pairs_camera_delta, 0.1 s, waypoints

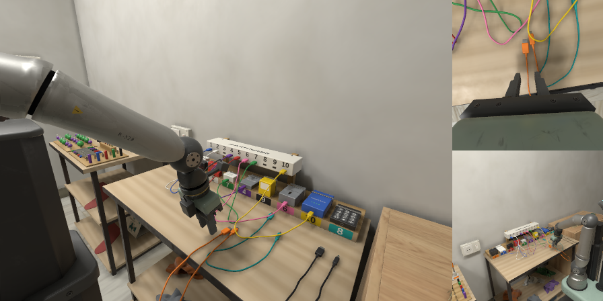R -49 200 544, 17 86 48, 70 23 -68, 29. Base. Camera 423, 2 -95 -31

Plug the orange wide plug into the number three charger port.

position x=+19 y=-3 z=+18 rotation rx=+2.8 ry=+0.7 rz=-2.5 | base forward=+0 left=+0 turn_left=+0.0
